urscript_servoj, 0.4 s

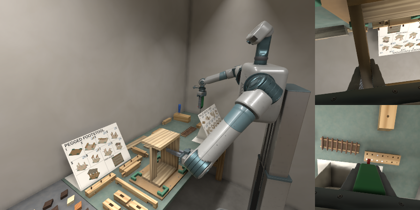R joints 101 95 -123 89 90 -68 15, 371 -731 238, 0 1 -100, -37 -93 -1, 42. L joints 41 26 -115 98 -65 -80 -61, 534 27 150, 94 -35 1, 35 94 0, 18. Torso joints 930. Base. Camera 305 1106 823, 27 -91 -31, -96 -28 1
servoj([1.7694, 1.6663, -2.1509, 1.5581, 1.5685, -1.1843, 0.2693]) # right
rq_move(172) # right
servoj([0.7080, 0.4544, -2.0026, 1.7101, -1.1357, -1.4002, -1.0658]) # left
rq_move(219) # left
set_torso([0.930])
set_base([0.000, 0.000, 0.0000])

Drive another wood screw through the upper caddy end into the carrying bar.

servoj([1.6739, 1.6031, -2.2085, 1.3406, 1.7062, -1.0453, 0.0757]) # right
rq_move(192) # right
servoj([0.7114, 0.4573, -2.0040, 1.7151, -1.1311, -1.3930, -1.0674]) # left
rq_move(255) # left
set_base([0.000, 0.000, -0.0005])
